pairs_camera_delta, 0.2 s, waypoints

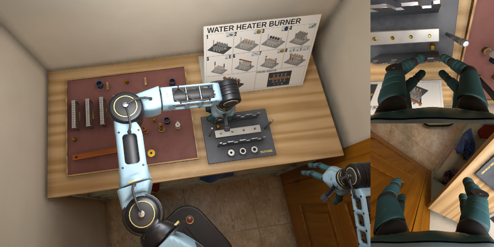R 461 200 925, 0 30 95, -68 -69 22, 112, tips 19 -66 131, 19 66 131, -19 66 131, -19 -66 131. L 130 -28 1041, 0 29 96, -100 8 -2, 28, tips 19 22 131, 19 -22 131, -19 -22 131, -19 22 131. Base. Camera 1077, 0 -30 -95

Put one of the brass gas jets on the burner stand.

R: position x=+0 y=+0 z=+0 rotation rx=+0.1 ry=+0.0 rz=+0.0 | L: position x=+0 y=+7 z=+20 rotation rx=+0.0 ry=+0.0 rz=+0.1 grip=+1 index index_x=+0 index_y=+0 index_z=+0 middle middle_x=+0 middle_y=+0 middle_z=+0 ring ring_x=+0 ring_y=+0 ring_z=+0
